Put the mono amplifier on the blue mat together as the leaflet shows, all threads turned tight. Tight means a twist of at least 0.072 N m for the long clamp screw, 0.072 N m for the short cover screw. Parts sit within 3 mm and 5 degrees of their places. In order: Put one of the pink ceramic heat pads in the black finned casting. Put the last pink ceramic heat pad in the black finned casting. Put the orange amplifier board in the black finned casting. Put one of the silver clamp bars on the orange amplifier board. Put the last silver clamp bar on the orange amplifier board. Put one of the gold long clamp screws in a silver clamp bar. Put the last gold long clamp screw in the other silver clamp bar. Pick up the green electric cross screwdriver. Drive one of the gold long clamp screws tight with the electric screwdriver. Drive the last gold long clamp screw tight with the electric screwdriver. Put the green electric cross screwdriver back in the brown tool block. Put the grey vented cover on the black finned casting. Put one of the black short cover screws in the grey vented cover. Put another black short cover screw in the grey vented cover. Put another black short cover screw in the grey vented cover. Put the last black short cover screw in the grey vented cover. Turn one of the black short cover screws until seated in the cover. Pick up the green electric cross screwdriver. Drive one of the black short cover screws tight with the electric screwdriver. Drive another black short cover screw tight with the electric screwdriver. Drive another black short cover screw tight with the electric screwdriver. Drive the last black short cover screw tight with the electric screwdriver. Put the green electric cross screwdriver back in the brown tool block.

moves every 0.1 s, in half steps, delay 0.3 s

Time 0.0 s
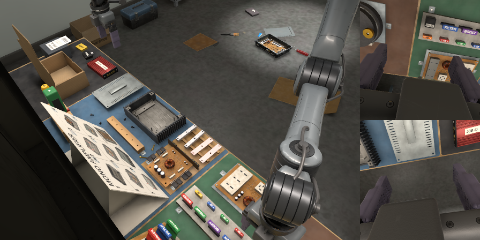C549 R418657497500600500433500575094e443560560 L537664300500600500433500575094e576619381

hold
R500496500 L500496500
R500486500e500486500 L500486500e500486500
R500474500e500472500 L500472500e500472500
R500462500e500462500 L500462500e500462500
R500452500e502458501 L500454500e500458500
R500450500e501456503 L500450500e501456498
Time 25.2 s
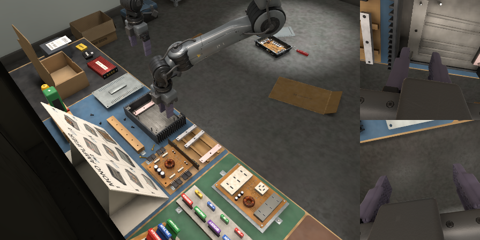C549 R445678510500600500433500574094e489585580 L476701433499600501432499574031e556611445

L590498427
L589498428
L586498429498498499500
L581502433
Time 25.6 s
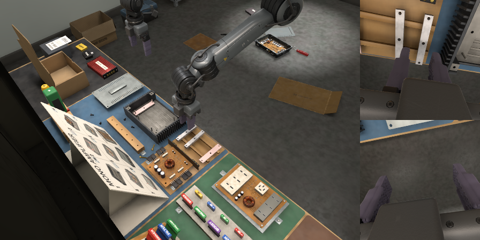C549 R445678510500600500433500574094e489585580 L499701415499600501432499574031e570605453

L568510444
L541520468
L513526489
L501518498
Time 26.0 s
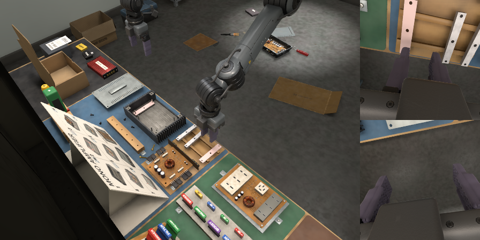C549 R445678510500600500433500574094e489585580 L515701402499600500432500573031e571603458

hold
hold
L491510492
L485522487
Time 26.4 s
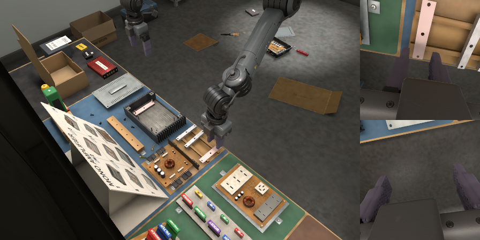C549 R445678510499600500433500574094e489585580 L518705399500600500432500573031e570604456

L480532482
L482538483
L488536489
L497528498
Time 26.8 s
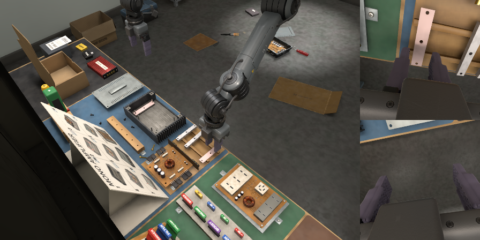C549 R445678510499600500433500574094e489585580 L516708397500600500432500573031e568605454

L502514501
L502504501
hold
L500500500500502500495
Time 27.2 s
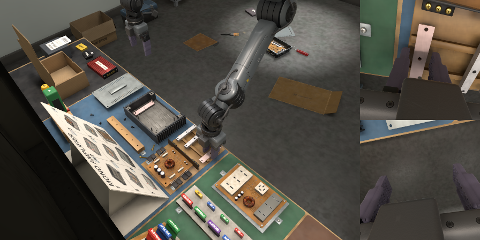C549 R445678510499600500433500574094e489585580 L514715396500600500432500573031e565608449

hold
hold
hold
L499500502500498500495
hold
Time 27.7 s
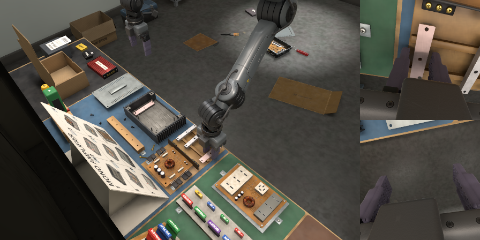C549 R445678510500600500433500574094e489585580 L514716396500600500432500574031e565608448

L500500500500500500495
hold
hold
hold
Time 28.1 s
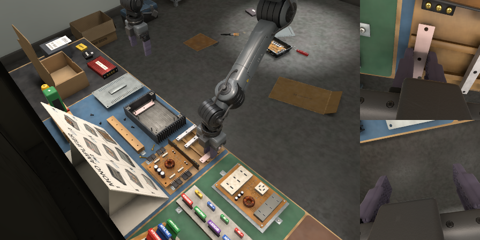C549 R445678510500600500433500574094e489585580 L514716396500600500432500573021e564608448

L500500500500500500495
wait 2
L498488499
L495474504
L475468525
L451470546
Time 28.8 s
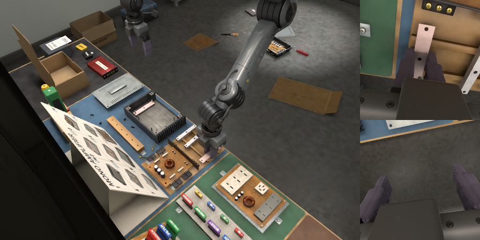C549 R445678510500600500433500574094e489585580 L514715395500600500432500573019e565608449

L432472560
L425476568
L420478572500502500500
L418478573
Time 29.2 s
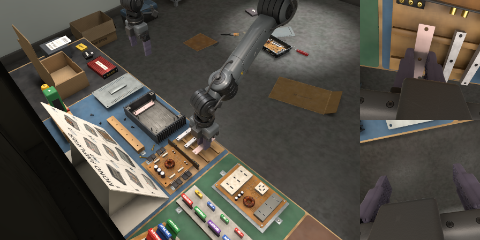C549 R445678510500600500433500574094e489585580 L506709402500600500432500573019e566607452

L419476571
L421478570
L430486564
L442498554
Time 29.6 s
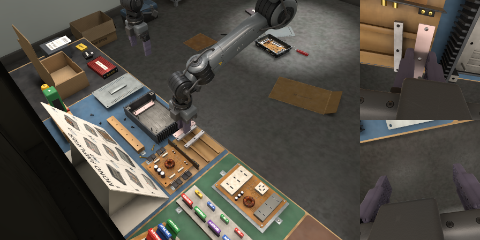C549 R445678510499600500433500574094e489585580 L489703418500600500433500574019e564608450

L466512531
L488522509
L500516500
hold
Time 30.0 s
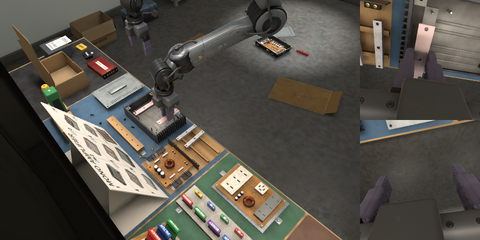C549 R445678510499600500433500574094e489585580 L474702431500600500433500574019e557610445

hold
L496506495
L492512491502500501500
L489514491502500504500
